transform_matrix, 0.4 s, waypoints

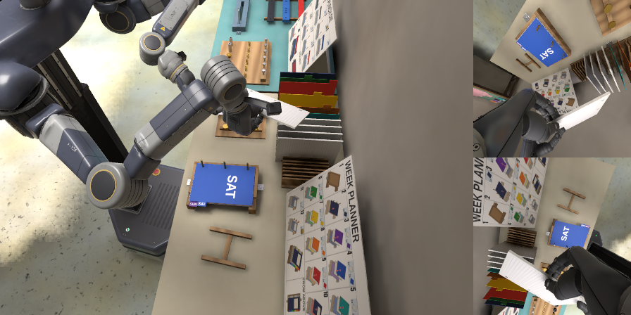R 578 -16 364, 22 83 -52, -15 -49 -86, 0, tips 15 38 124, 23 53 125, 6 53 124, -10 40 64, -21 39 57. L 482 16 359, 100 5 2, -5 52 85, 0, tips 14 -37 124, 24 -52 125, 5 -53 125, -10 -43 56, -22 -42 51. Base. Camera 694 -528 956, -19 52 -84, 96 28 -5
right matrix: 0.963 -0.149 0.223 0.578 -0.267 -0.493 0.828 -0.016 -0.013 -0.857 -0.515 0.364; gripper: 0.000; thumb: 0.015 0.038 0.124; index: 0.023 0.053 0.125; middle: 0.006 0.053 0.124; ring: -0.010 0.040 0.064; little: -0.021 0.039 0.057
left matrix: -0.033 -0.047 0.998 0.482 0.855 0.517 0.052 0.016 -0.518 0.855 0.023 0.359; gripper: 0.000; thumb: 0.014 -0.037 0.124; index: 0.024 -0.052 0.125; middle: 0.005 -0.053 0.125; ring: -0.010 -0.043 0.056; little: -0.022 -0.042 0.051
base: 0.000 0.000 0.000

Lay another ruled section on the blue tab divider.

right matrix: 0.964 -0.148 0.222 0.579 -0.267 -0.493 0.828 -0.037 -0.013 -0.857 -0.515 0.359; thumb: 0.017 0.058 0.116; index: 0.021 0.042 0.121; middle: 0.005 0.045 0.120; ring: -0.010 0.040 0.059; little: -0.021 0.039 0.054
left matrix: -0.032 -0.045 0.998 0.455 0.851 0.522 0.051 0.016 -0.524 0.852 0.021 0.359; gripper: 0.010; thumb: 0.014 -0.032 0.124; index: 0.026 -0.057 0.124; middle: 0.005 -0.059 0.125; ring: -0.011 -0.043 0.055; little: -0.021 -0.041 0.052
base: 0.000 0.001 0.000
